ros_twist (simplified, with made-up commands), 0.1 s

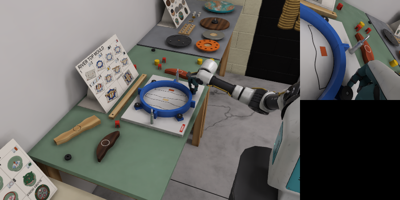R 479 -624 51, -1 0 -100, 71 -70 -1, 19, tips 16 23 125, 15 69 126, 7 45 69, -10 41 63, -21 40 56. Base. Camera 203 648 970, 31 -72 -61, -92 -39 -1

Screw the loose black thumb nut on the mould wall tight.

twist: {linear: {x: 0.000, y: 0.000, z: 0.000}, angular: {x: 0.00, y: 0.00, z: 0.00}}
gripper: {position: 0.015}
thumb: {thumb_x: -0.061, thumb_y: 0.039, thumb_z: 0.000}
index: {index_x: 0.066, index_y: -0.036, index_z: 0.000}
middle: {middle_x: 0.000, middle_y: 0.000, middle_z: 0.000}
ring: {ring_x: 0.000, ring_y: 0.000, ring_z: 0.000}
little: {little_x: 0.000, little_y: 0.000, little_z: 0.000}
cmd_vel: {linear: {x: 0.000, y: 0.000}, angular: {z: 0.00}}
